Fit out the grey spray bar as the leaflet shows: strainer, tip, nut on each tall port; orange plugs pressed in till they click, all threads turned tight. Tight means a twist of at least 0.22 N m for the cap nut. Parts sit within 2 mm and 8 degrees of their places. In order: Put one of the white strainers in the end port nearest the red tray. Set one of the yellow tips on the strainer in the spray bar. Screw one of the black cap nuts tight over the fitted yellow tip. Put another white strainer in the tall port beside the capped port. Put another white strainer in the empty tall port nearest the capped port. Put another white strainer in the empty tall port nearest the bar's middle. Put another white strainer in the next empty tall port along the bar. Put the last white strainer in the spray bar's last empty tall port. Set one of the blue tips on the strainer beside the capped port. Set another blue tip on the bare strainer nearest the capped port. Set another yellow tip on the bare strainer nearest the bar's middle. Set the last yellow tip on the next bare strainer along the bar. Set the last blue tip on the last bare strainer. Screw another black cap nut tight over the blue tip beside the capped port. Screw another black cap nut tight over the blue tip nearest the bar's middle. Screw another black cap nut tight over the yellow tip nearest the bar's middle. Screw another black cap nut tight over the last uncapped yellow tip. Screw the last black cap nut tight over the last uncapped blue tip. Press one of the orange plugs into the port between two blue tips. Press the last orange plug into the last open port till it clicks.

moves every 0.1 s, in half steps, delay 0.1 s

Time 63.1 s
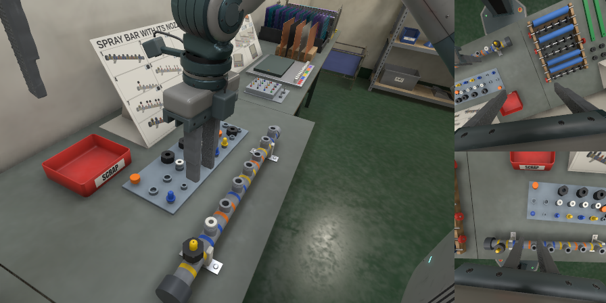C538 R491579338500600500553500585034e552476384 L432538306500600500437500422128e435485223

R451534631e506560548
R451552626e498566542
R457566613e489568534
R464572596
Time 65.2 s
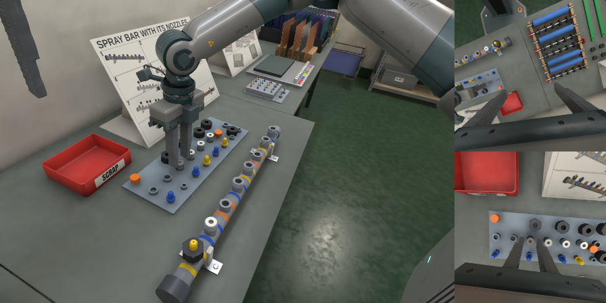C538 R477607373500600500553500585034e549501398 L432538306500600500437500422128e435485222

hold
hold
hold
R501500498500500500466
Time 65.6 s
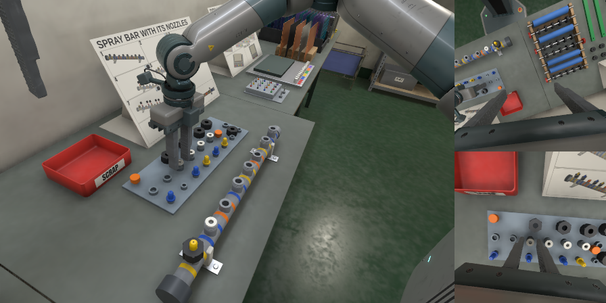C538 R477608373500600500553500585034e549502398 L432538306500600500437500422128e435485222

hold
hold
hold
R502498501
hold
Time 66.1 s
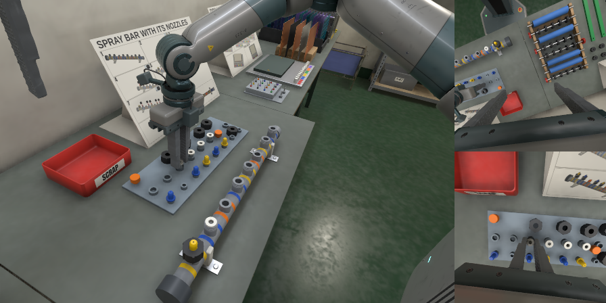C538 R477608373500600500553500585020e549502398 L432538306500600500437500422128e435485222

hold
R503486500
R503470500
R504448498
R509430494
